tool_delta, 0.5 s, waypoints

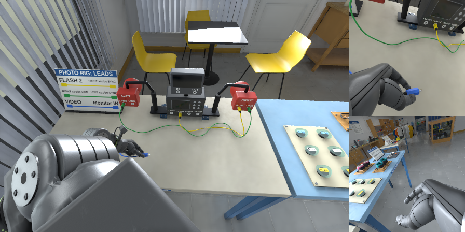R 476 507 -106, 1 63 78, 97 17 -15, 16, tips 12 20 105, 13 60 105, 5 37 62, -8 33 56, -18 33 49. L -133 595 305, 74 58 -35, 12 -62 -77, 3, tips 13 -29 104, 13 -51 105, 6 -38 53, -9 -36 47, -18 -35 43. Base. Head 44 49. Camera 687, 0 75 66, 100 0 0

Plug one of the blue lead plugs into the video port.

R500500500500500500501t500500500i500500500m500500500r500500500l499500499 L600492585510537443498t502484494i503516494m500500500r500501500l501501501 B500500500
